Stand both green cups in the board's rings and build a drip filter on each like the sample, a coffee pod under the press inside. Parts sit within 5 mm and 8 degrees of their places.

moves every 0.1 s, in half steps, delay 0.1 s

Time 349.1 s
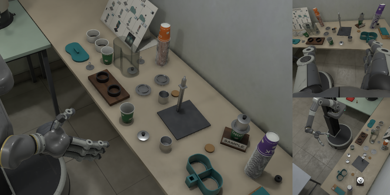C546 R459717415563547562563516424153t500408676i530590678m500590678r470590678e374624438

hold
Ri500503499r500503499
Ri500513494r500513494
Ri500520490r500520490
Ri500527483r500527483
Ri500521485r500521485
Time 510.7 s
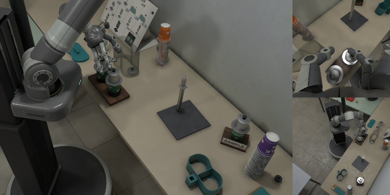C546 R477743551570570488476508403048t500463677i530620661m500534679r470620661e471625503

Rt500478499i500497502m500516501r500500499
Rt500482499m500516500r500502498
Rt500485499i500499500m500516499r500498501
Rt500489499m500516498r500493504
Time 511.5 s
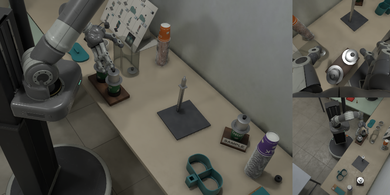C546 R477743551570570488476508403125t500425677i530610668m500573679r470606670e471625503

R502498503503500501500t500493499m500505500
R509486520506502503500t500493499m500505500
R520474539511504507500t500493498m500506499
R531470558519506512500t500493498m500506499e524504458
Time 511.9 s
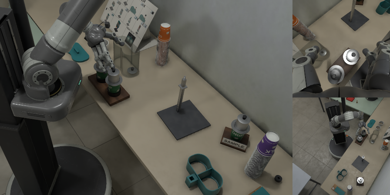C546 R478742553569571489475509404140t500418676i530609668m500581678r470606670e471625502

R540472569528506516500t500493498m500506499e538514450
R544478572532506519500t500492498m500505499e543522450
R543482570533506518500t500490497m500505499e546530455
R543486567533508518500t500488496m500505499e548536459
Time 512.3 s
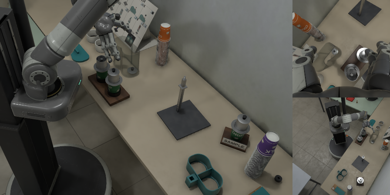C546 R484736566562578497469521407153t500411675i530609668m500588677r470606670e477627493

R545492566533508518500t500486494m500505499e549542465
R546496568533506518500t500489495m500505499e549548469
R546500571533506518500t500494496m500505498e549554474
R546506571533506518500m500505498e548562479
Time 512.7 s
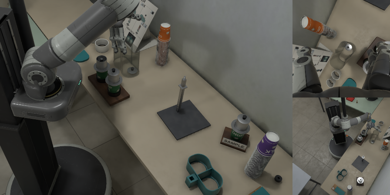C546 R495734583549586515458539418153t500394669i530609668m500595676r470606670e488636486

R546512571533506518500e547568485
R546520571532506516500e544570493
R542526566527506515500e539568500
R529530550519504510500e529558506
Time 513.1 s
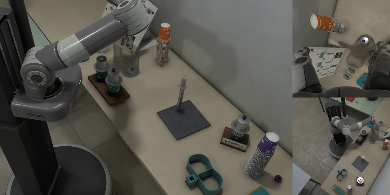C546 R505736599539586533448550431153t500393667i530609668m500600674r470606670e497649484

R517530534512502505500
R507518517
hold
hold
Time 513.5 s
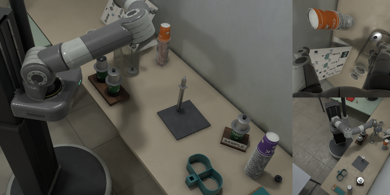C546 R510741608536585539444553437153t500392667i530609668m500600674r470606670e501658486

hold
R500512500
R500524500
R498532501
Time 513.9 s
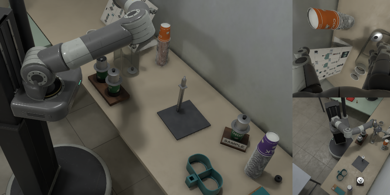C546 R510742607536585540444553437153t500392667i530609668m500600674r470606670e502659486

R498536501e509524504
R500546500e512530505
R499556498e511532507
R499566498e512538509
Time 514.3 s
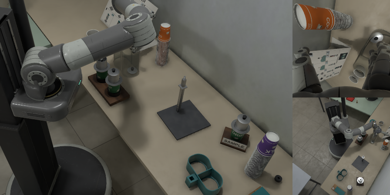C546 R510751608536585540444553437153t500392667i530609668m500600674r470606670e503664487

R499570498e512544509
R499572498e511548512
R499570498
R497558499
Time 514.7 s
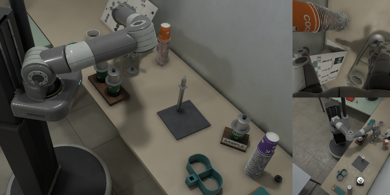C546 R510764607536585540444553437153t500392667i530609668m500600674r470606670e506673490

R497542499
R499520498
R499506498
hold
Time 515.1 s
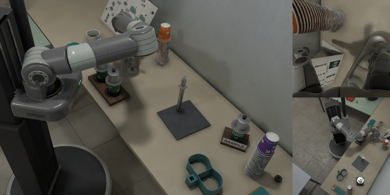C546 R509775607536584540444553437153t500392667i530609668m500600674r470606670e507678492

R500500500
Ri500507495m500493503r500502499
Ri500509493m500494502
Rm500494502
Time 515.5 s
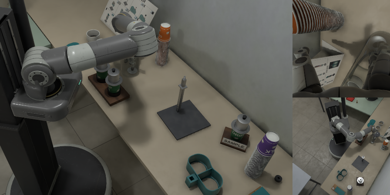C546 R509776607536585540444553437153t500392667i530613666m500597675r470607670e507678492

Ri500504497m500495501
Rm500495501
Rm500495501
Rm500495501
Rm500496501
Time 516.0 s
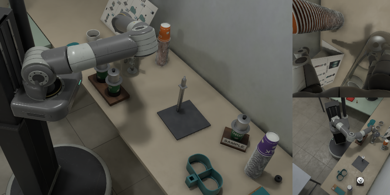C546 R509776607536585540444553437153t500392667i530619662m500588677r470608669e507678492

hold
hold
Ri500490508m500505499
Rm500505499
Rm500505499
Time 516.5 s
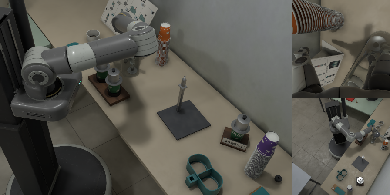C546 R509776607536585540444553437153t500392667i530614665m500588678r470608669e507678492

Ri500496502m500505499
Ri500499500m500505499
Rm500505499
hold
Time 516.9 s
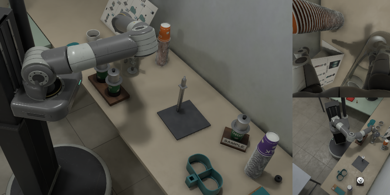C546 R509776607536585540444553437153t500392667i530608669m500595676r470608669e507678492

Rm500502499
hold
Ri500499500
hold
hold
hold
Ri500501500
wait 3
R496508505498488501500
R491520508495478503500
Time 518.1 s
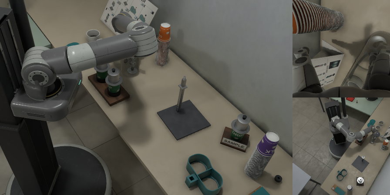C546 R509776607536585540444553437153t500392667i530609669m500597675r470608669e507678492

R492526507496482505500e505528497
R496528505499490503500
R497528502
R498524501500498500500
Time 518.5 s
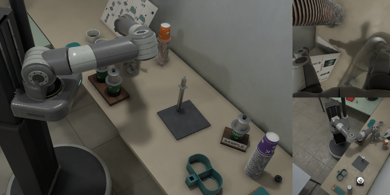C546 R507781609529586541451550429153t500392667i530609669m500597675r470608669e508683491

R499516498i500499501
Ri500497501m500502499
R502510499i500496502m500505498
Ri500496502m500506497
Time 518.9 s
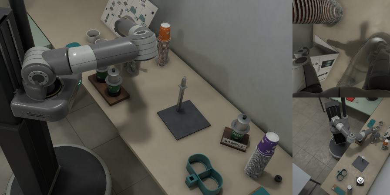C546 R507783609528587540451549428153t500392667i530609669m500594676r470608669e508684493

Ri500499500m500503499
Ri500502499m500502500
Ri500504498m500501500
hold
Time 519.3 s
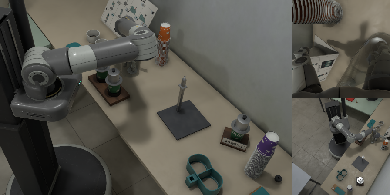C546 R507783609528587540451549428153t500392667i530609668m500594677r470608669e508684493

Ri500502499
Ri500499500m500502498
Ri500498501m500504497
Ri500497502
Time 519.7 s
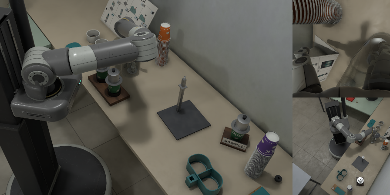C546 R507784609528587541451550428153t500392667i530613666m500593677r470608669e508685492

Ri500496503m500505497
Ri500494504m500505498
Ri500492505
Ri500491505m500501501
Rm500499501
Rm500500501
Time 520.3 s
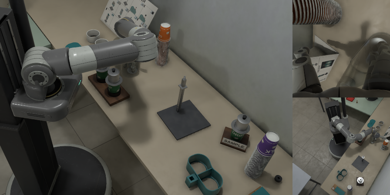C546 R507784609528587541451550428153t500392667i530610667m500592678r470608669e508685492

R503504501
hold
hold
Ri500503498m500505497
